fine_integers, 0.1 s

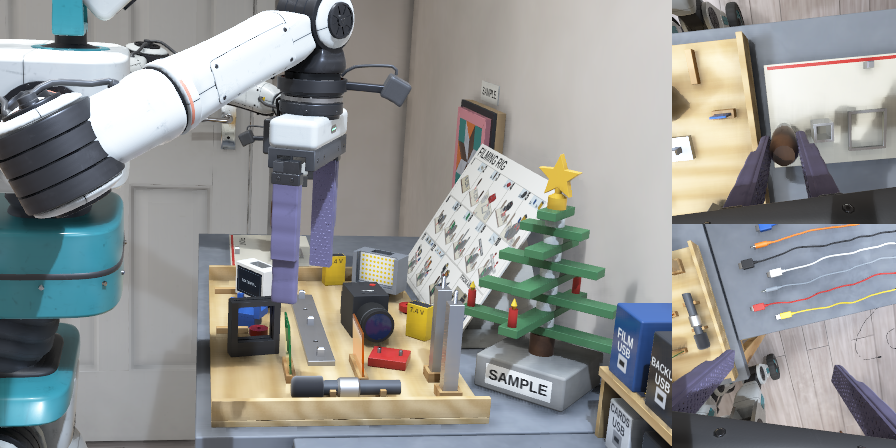R 330 -389 253, 0 0 -100, -42 -91 0, 128. L 432 405 74, 0 0 -100, 1 100 0, 33. Base. Camera 168 -1322 535, 20 95 -24, 98 -19 5
32975,-38912,25278,30663,-6784,-3,12800,43240,40452,7401,-189,-31368,5,3288,0,0,0

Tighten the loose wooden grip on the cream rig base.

33000,-38928,25266,30668,-6785,-7,12800,43300,40382,7401,-6986,-30639,92,2092,3,-6,-1
